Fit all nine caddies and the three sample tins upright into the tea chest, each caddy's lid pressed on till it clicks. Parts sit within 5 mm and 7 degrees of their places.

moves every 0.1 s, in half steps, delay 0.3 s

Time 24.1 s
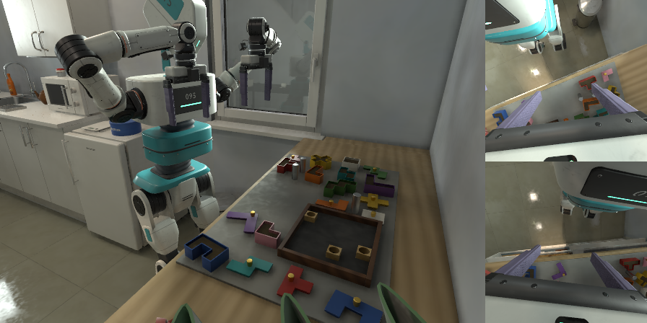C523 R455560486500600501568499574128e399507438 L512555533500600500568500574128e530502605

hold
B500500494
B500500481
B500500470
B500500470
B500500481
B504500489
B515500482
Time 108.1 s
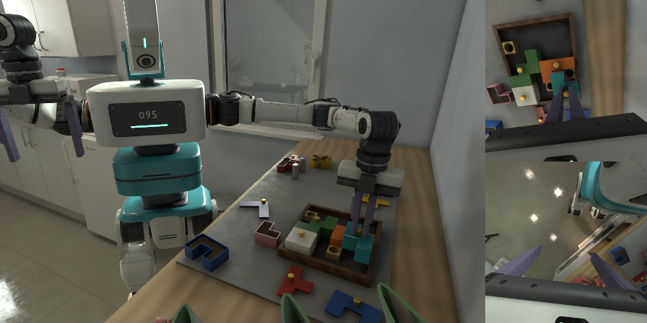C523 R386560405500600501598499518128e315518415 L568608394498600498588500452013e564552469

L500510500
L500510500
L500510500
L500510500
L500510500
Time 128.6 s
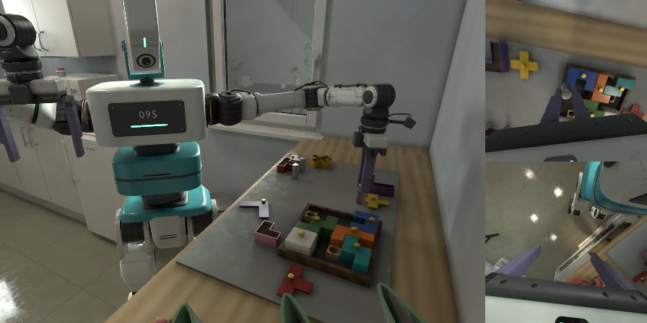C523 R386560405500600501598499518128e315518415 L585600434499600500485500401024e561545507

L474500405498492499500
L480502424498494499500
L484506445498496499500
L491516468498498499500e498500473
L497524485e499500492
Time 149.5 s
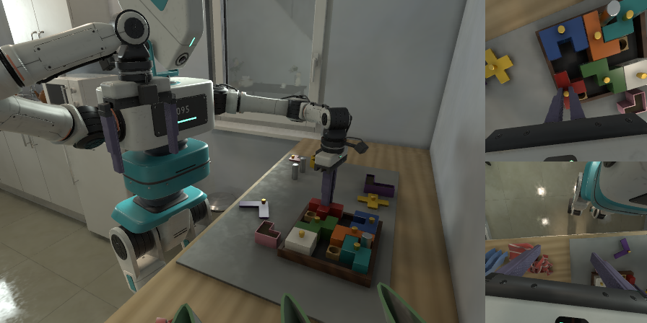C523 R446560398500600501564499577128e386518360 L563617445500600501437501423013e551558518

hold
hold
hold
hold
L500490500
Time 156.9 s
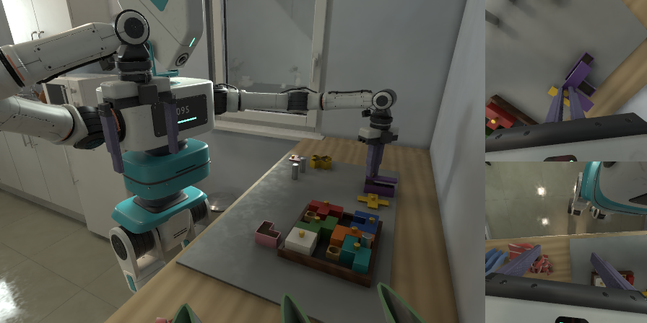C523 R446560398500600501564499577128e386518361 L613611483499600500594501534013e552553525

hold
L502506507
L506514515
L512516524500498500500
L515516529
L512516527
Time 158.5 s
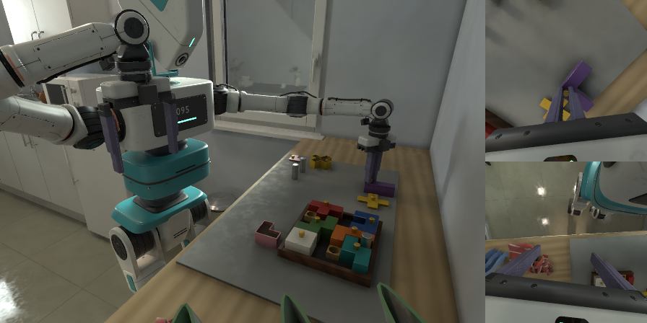C523 R446560398500600501564499577128e386518360 L616620490500600500594500535013e551557528

L500522500
hold
hold
L502508501
L500492500
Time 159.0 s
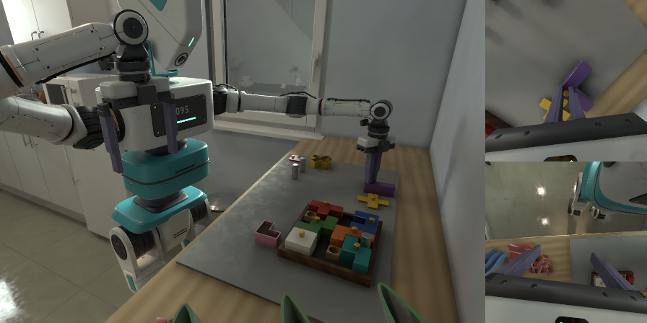C523 R446560398500600501564499577128e386518360 L616621490500600499594500535013e551557528

L495460494
L487426485
L474414468e501464498
L462420451500502500500e504464491
L450440434e501478486
L438462420e501488478
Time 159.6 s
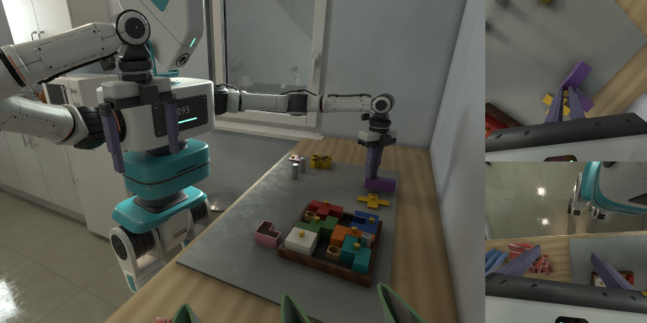C523 R446560398500600501564499577128e386518361 L615613489500600500594500535013e551554528

L431482412500502500500
L429496408499504502500
L429500408
L429500408499502502500
L429500408500502500500
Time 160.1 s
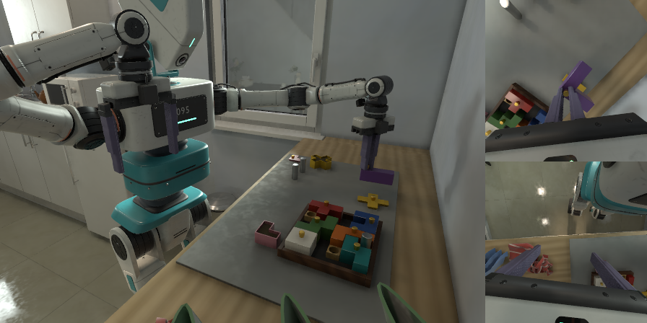C523 R446560398500600501564499577128e386518361 L600599470501600500594499534013e552549524

L429500408500502500500
L430498407500502500500e487494437
L430498407500504500500
L429498408
L428500407499502502500
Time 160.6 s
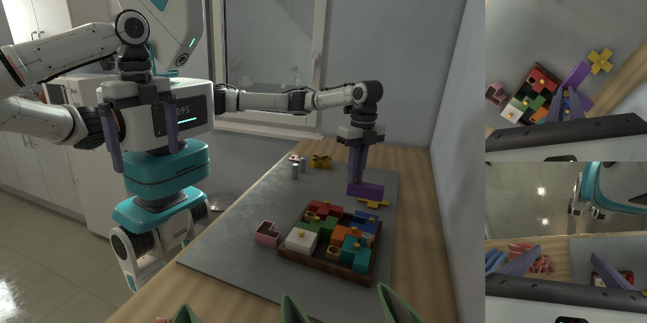C523 R446560398500600501564499577128e386518361 L581599444500600500595500532013e551551510

L429500408
L431500409498502499500
L434500415
L440500421498502499500
L453504436e457484444
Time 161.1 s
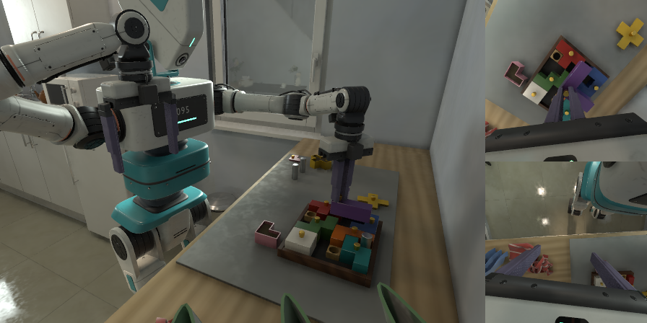C523 R446560398500600501564500577128e386518361 L561599418499600500596501530013e543549488

L465510453500502500500
L479522471
L490534487
L498530496
L500520500
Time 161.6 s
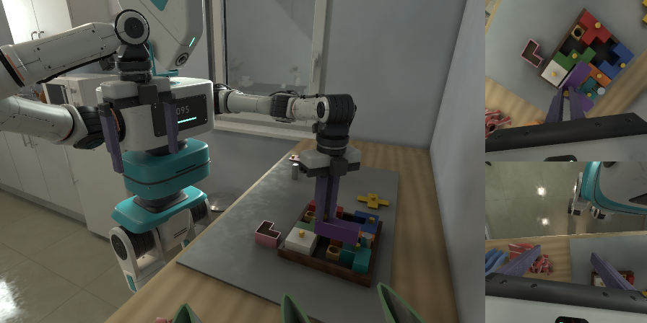C523 R446560398500600501564499577128e386518360 L547600399500600500596500528013e531547471

L500508500
L500502500
hold
hold
L500502500
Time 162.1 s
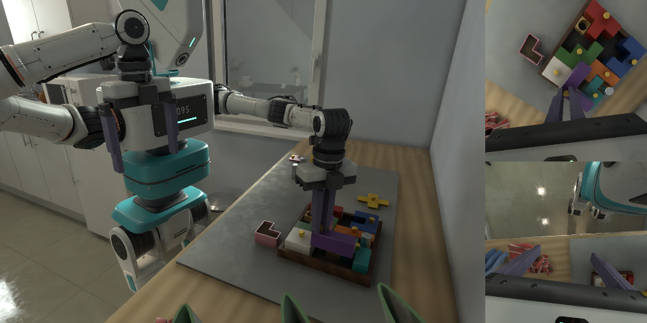C523 R446560398500600501564499577128e386518360 L545607397500600500596500528013e530550469

L501506498
L501508498
L500510500
L500510500
L502510501
L500510500
L500510500
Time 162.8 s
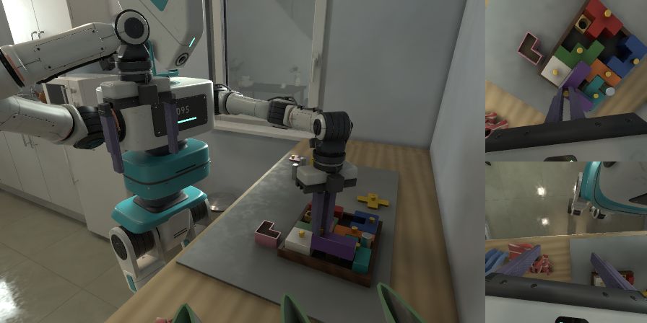C523 R446560398500600501564499577128e386518360 L546609397500600500596500528013e530551469

L500508500
L500508500
L500510500
L500510500
L500510500
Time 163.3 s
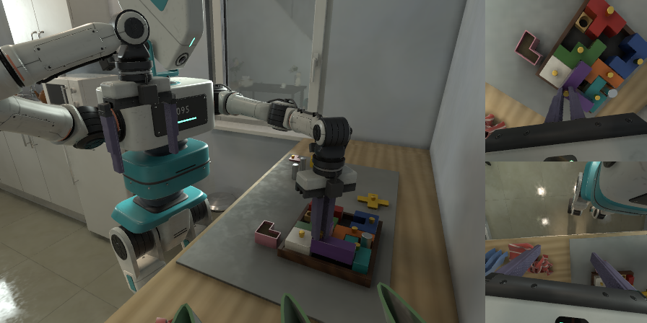C523 R446560398500600501564499577128e386518360 L546611397500600500596500528013e530553469

L500510500
L500510500
L500508500
L500510500
L500510500
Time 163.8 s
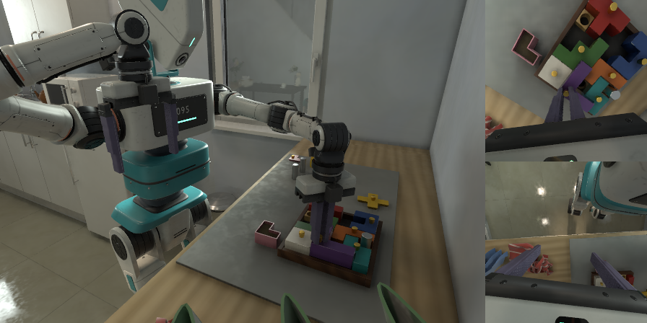C523 R446560398500600501564499577128e386518360 L546615397500600500596500528013e530554470

L500510500
L500508500
L500508500500500500511
hold
hold
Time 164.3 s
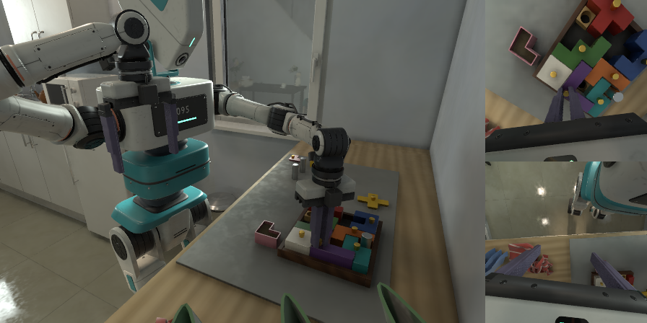C523 R446560398500600501564499577128e386518360 L546617397500600500596500528013e530556470

hold
hold
hold
L500488500
L499476502
L500468507
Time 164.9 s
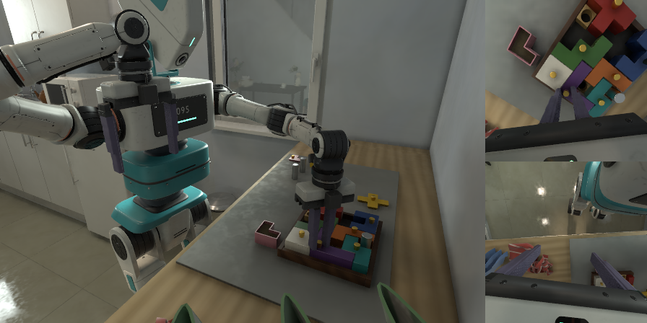C523 R446560398500600501564499577128e386518360 L546618397500600500596500528024e530556470

L502470517
L503482535
L505494556500500500511
L506500580e557514584
L509500600
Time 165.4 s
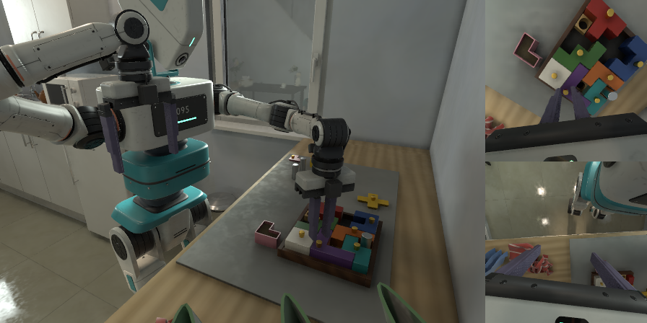C523 R446560398500600501564499577128e386518360 L546612399500600500596500528024e532554472

L510500616
L508500622
L509500623
L508502624
L509502623502498501500e512500620
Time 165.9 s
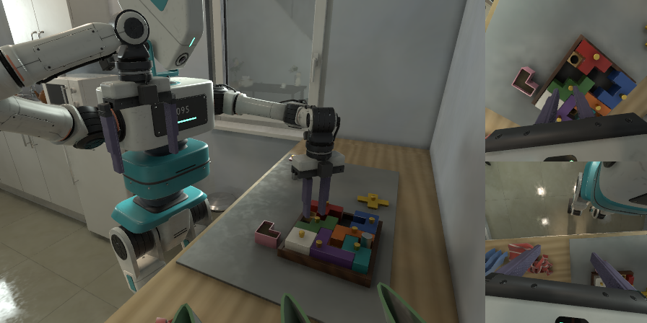C523 R446560398500600501564499577128e386518360 L548611425501600499596500527035e546558496

L509500623e502494622
L509500623e491492624
L509500623
L509500623
L511502624
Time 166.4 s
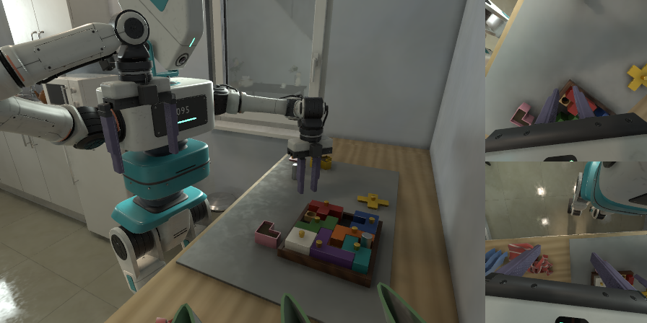C523 R446560398500600501564499577128e386518360 L550612459501600499596500528035e551560530

L511502624
L509500623
L508500622
L510500621502498501500
L510500621
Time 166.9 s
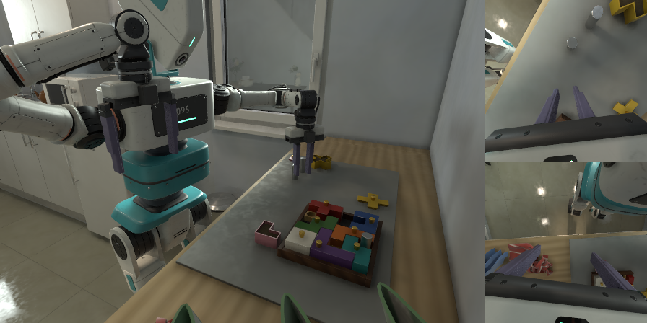C523 R446560398500600501564499577128e386518360 L552612493500600499596500528035e540555563

L509500623e405458571
L509500623e409468556
L510498621
L509500620
L509502620
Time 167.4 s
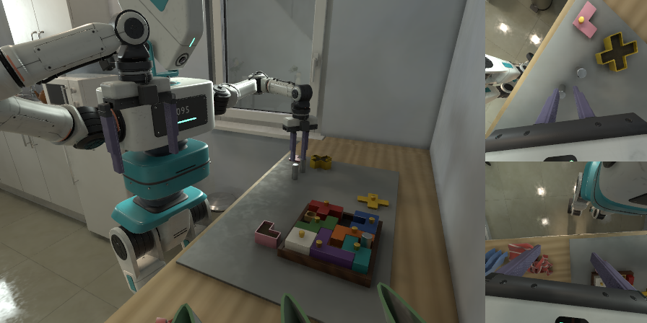C523 R446560398500600501564499577128e386518360 L555612527500600499596500529035e516543588

L509500613
L507500599
L506502578
L505508556
L503522532
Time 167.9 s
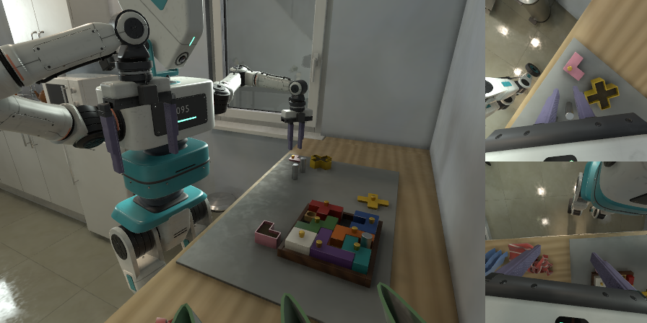C523 R446560398500600501564499577128e386518360 L557612559500600499596501529035e494537597

L502532514
L500530503e503508500
L500520500
hold
L500502500
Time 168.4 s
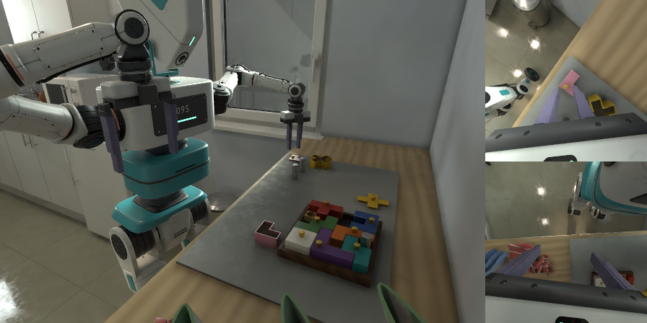C523 R446560398500600501564499577128e386518360 L558617570499600499596501529035e490535598

hold
hold
L500508500
L498518499
L500532500
L500540500
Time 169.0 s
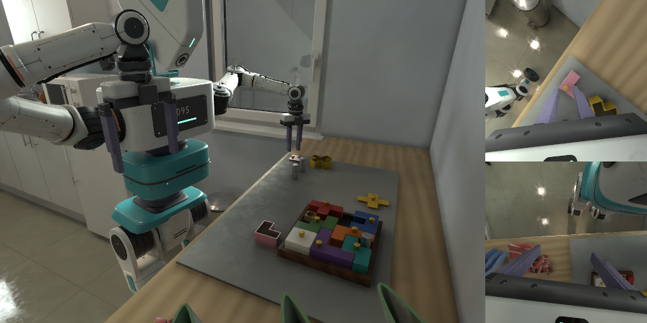C523 R446560398500600501564499577128e386518361 L558619570500600500596500529035e490536598

L500534500
L500522500
L500512500
hold
hold
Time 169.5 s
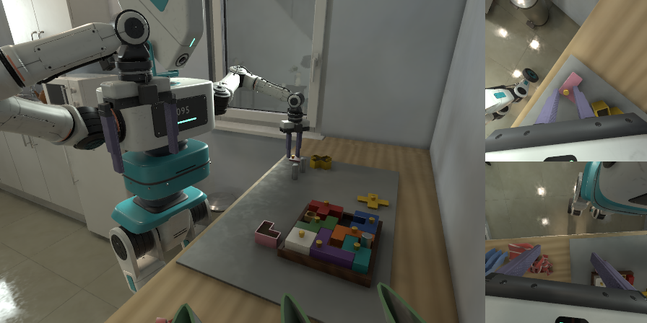C523 R446560398500600501564499577128e386518361 L558627570499600500596501529035e492537598

L500498500500500500464
hold
hold
hold
hold
hold
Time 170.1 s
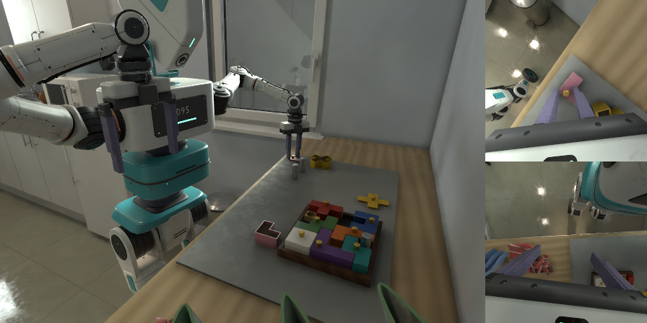C523 R446560398500600501564499577128e386518361 L558628570500600500596500529035e492537598

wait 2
L500488497
L499472492
L494448478
L489428461e494498501
L482428438e503502500
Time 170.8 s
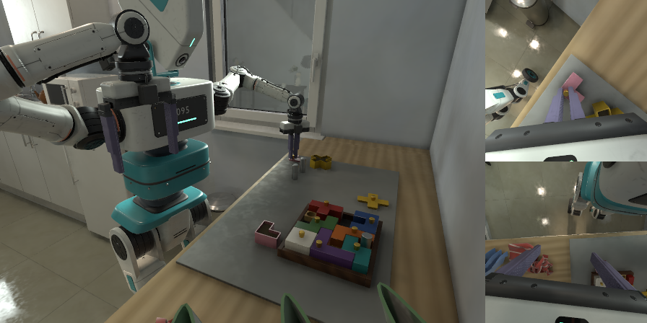C523 R446560398500600501564499577128e386518361 L558627569500600500596500529013e492537598

L476442419e514504498
L473466401
L470486391
L468498387
L469500386
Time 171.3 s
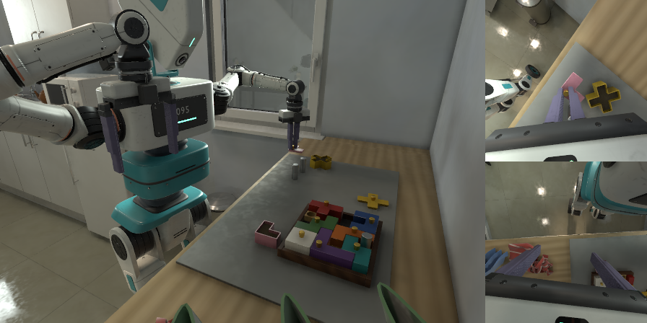C523 R446560398500600501564499577128e386518361 L554611556500600500596500529013e492536598

L469500386
L468500387
L468500387
L469500386
L469502386
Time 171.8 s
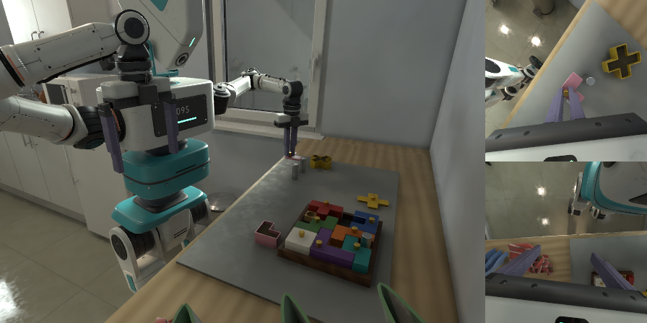C523 R446560398500600501564499577128e386518361 L547609528500600500596500529013e511541591

L466502386e589546390
L466500386e577536383
L469498386
L469500386
L466500386e536510374
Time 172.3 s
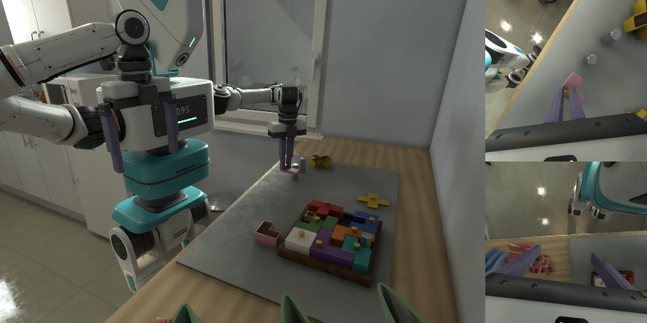C523 R446560398500600501564500577128e386518361 L538609497500600500596500529013e538554567

L466500386e523492374
L466498386e514478383
L468500387e503476387
L469500386e492486388
L469500386e481496387
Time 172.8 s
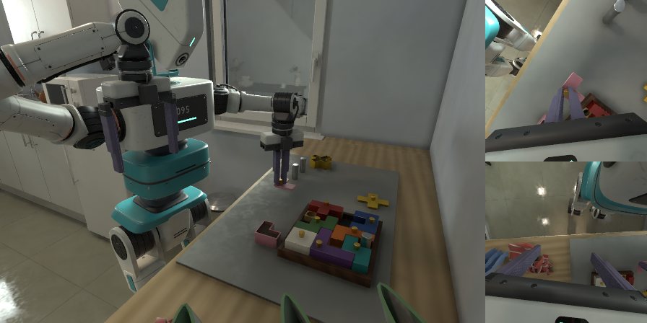C523 R446560398500600501564500577128e386518360 L528609462500600501596500529013e551558531

L469500386e473498394
L471500393e467494402
L474500402e464490415
L480500421
L484500442
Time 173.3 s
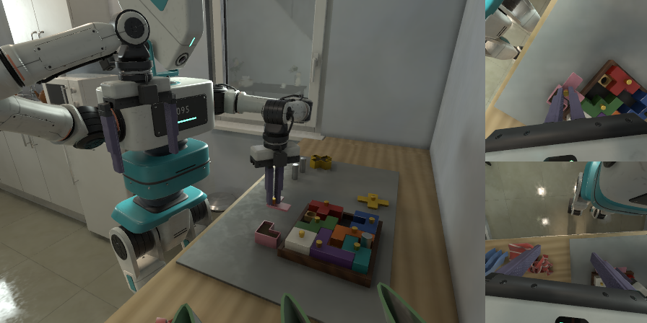C523 R446560398500600501564500577128e386518361 L520609431500600501596500529013e548555499

L491508466
L496512482
L500514493
L501510498
hold
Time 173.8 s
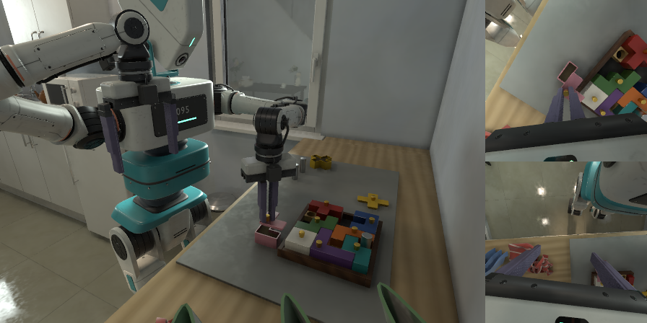C523 R446560398500600501564499577128e386518361 L514610412500600500596500529013e539553481

L500502500
hold
hold
L497504508
L495508516
L492510527
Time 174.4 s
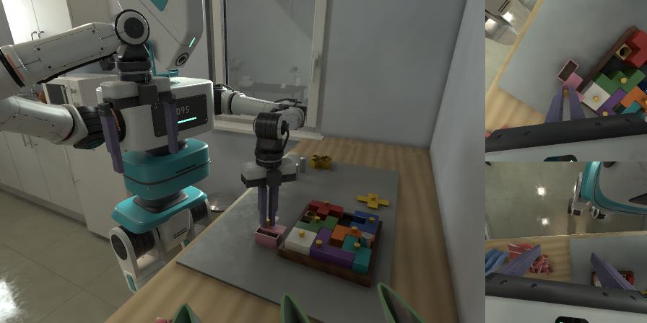C523 R446560398500600501564499577128e386518360 L514612411500600500596500529013e539555481

L490510533502498501500
L492510527
L494510518
L497514510500500500500
L500516503
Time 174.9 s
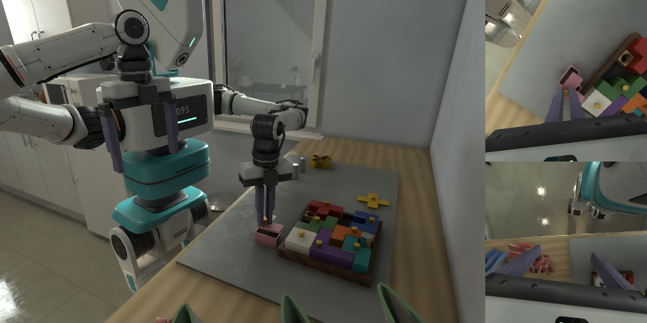C523 R446560398500600501564499577128e386518360 L513614416500600500595500530013e541556485

L500516500
L498516499
L500516500
L500514500
L500514500
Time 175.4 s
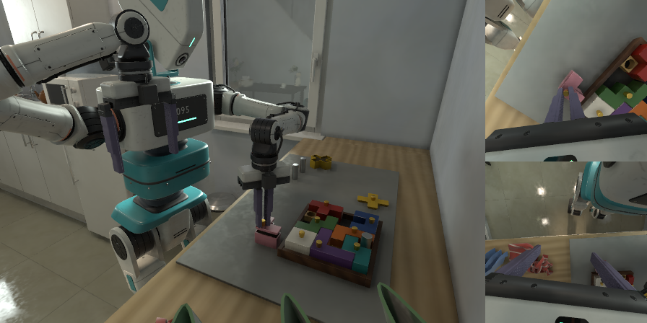C523 R446560398500600501564499577128e386518360 L512618419500600500595500530013e542559487

L500514500
L500516500
L500518500
L500520500
L500520500
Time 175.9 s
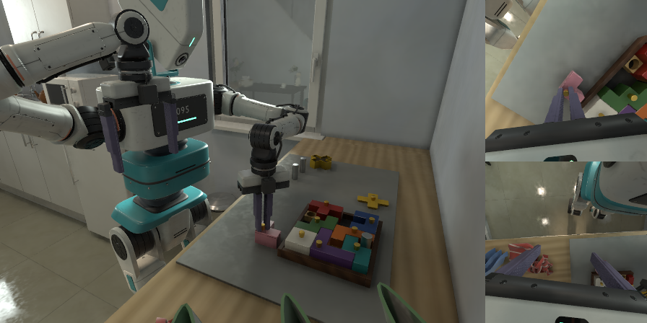C523 R446560398500600501564499577128e386518360 L512621419500600500595500530013e542560487

hold
hold
L502504501
L502486501
L505452504500504500500
L511420509500510500500
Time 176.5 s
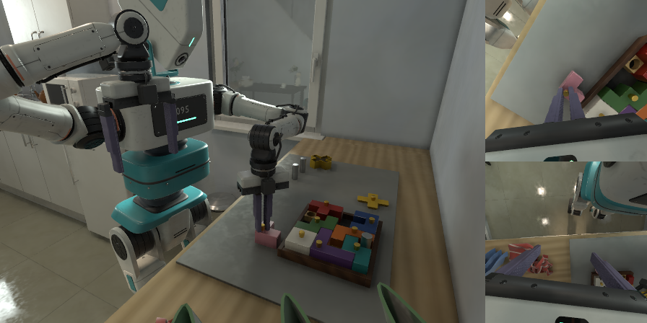C523 R446560398500600501564499577128e386518360 L512621419500600500595500530013e542561487

L524418521500522500500
L539430535500538500500e522444537
L555456547500554500500e526450558
L563478556502562501500e527476571
L562494555503558500500
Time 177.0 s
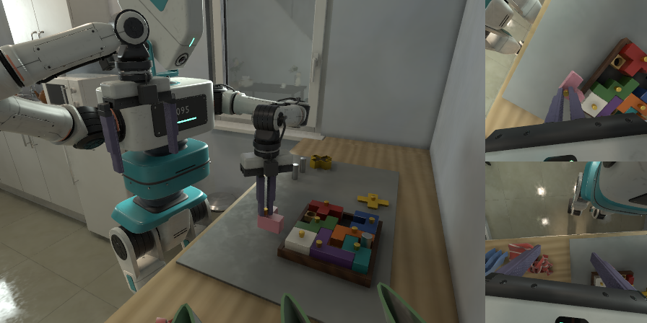C523 R446560398500600501564499577128e386518360 L515607421500600499598500521013e544554489

L552500544501550498500
L537500531501536498500
L521500519500522500500
L510500507500510500500
hold
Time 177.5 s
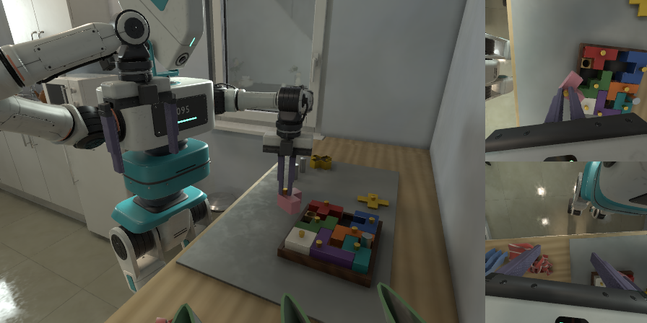C523 R446560398500600501564499577128e386518360 L530601434499600500595500470013e550548506

hold
hold
B500500498
B500500489
B500500472
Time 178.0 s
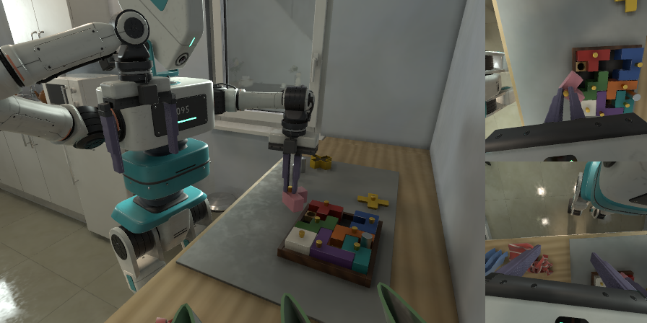C523 R446560398500600501564499577128e386518360 L533601437499600500592501460013e550548509

B500500457
R497500498 L497498498 B500500451
B500500457
B500500472
hold
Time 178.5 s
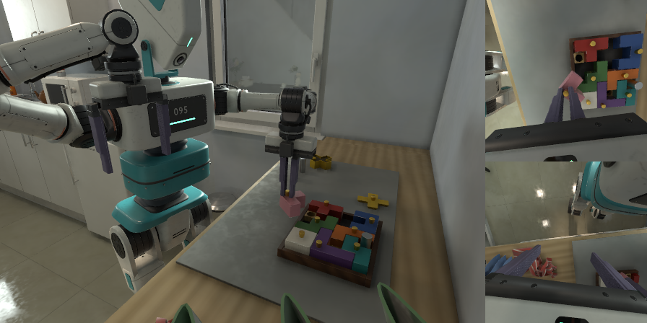C523 R439560397500600501570500572128e377518364 L529601429499600500588501453013e552548499

R503500502 L503500502
hold
hold
hold
hold
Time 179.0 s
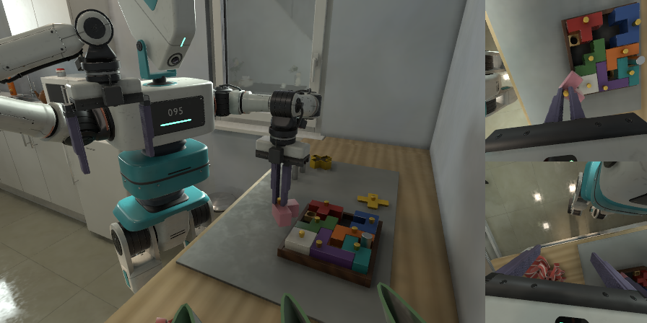C523 R431560396500600501576499565128e366518369 L524601420500600500584500446013e552548488

hold
L509500504500506500500
L519500512500516500500
L536500522500530500500
L551498532500544500500
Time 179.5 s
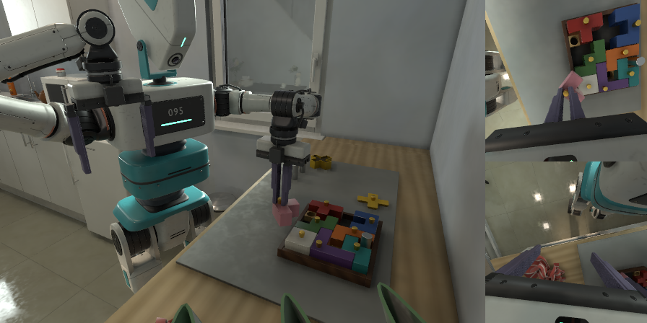C523 R432560396500600501576499565128e366518369 L524601420499600500584501445013e553548488

L567498541500556500500
L574500544501562498500
L567502541501556498500
L551506532498546499500
L533516520498530499500
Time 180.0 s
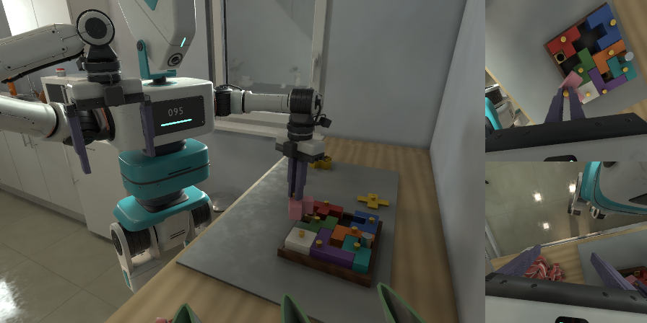C523 R432560396500600501576499565128e366518369 L537601428499600500556501417013e555549498

L517524511501516498500
L508524503
L501518498
L500510500
hold
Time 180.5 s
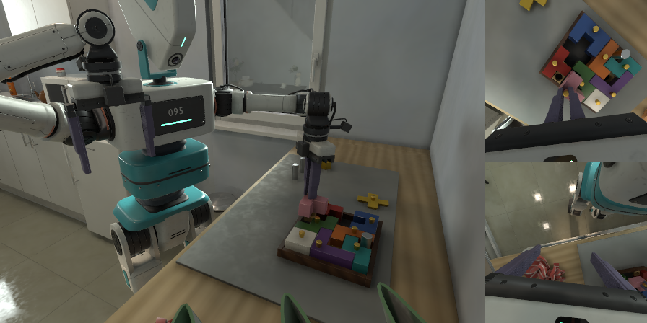C523 R432560396500600501576499565128e366518369 L547605435500600501528501404013e557551507

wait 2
L498502499
L498506499
L500508500
L500510500
L500510500
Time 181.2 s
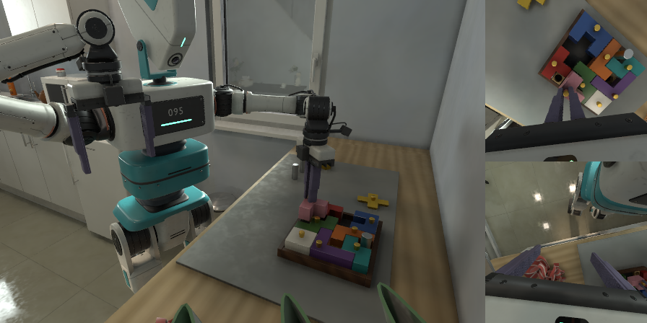C523 R432560396500600501576499565128e366518369 L547607435500600501528501404013e557553508

L500510500
L500510500e500498503
L500510500e500496503
L500510500
L500510500
